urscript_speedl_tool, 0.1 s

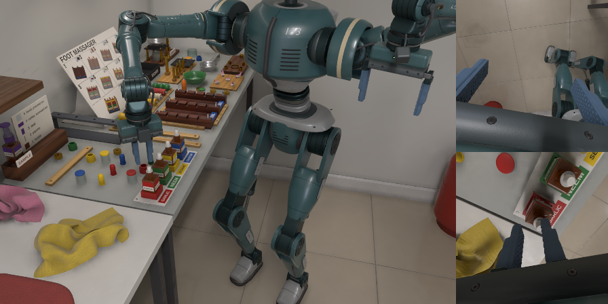R -232 624 950, -1 100 0, 90 0 44, 24. L 357 380 811, 0 100 0, -82 0 57, 110. Base. Camera 753, 0 53 85, 100 -1 0

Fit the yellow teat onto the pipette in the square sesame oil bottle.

speedl(in_tool([0.131, -0.135, 0.053, 0.00, 0.00, 0.00]), a=5) # right
rq_move(185) # right
speedl(in_tool([0.000, 0.000, 0.000, 0.00, 0.00, 0.00]), a=5) # left
rq_move(0) # left
set_base([0.000, 0.000, 0.00])
